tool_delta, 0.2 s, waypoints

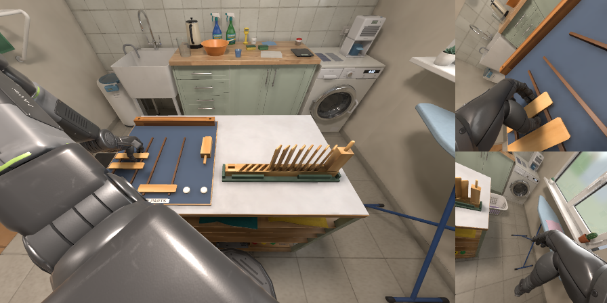R 541 218 -80, 0 100 0, 59 0 81, 96, tips 15 -12 123, 21 106 124, 4 106 125, -13 107 122, -28 104 102. L -423 535 450, -10 99 0, 1 1 -100, 39, tips 15 -20 125, 23 -74 126, 6 -74 126, -10 -40 66, -22 -40 59. Base. Head 36 48. Camera 1411, -1 75 66, 100 1 0

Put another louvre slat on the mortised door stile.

R500500500t500500500 L500500500500500500488t500494500i500505500m500506500r500500500l500500499 B500500500 E501500
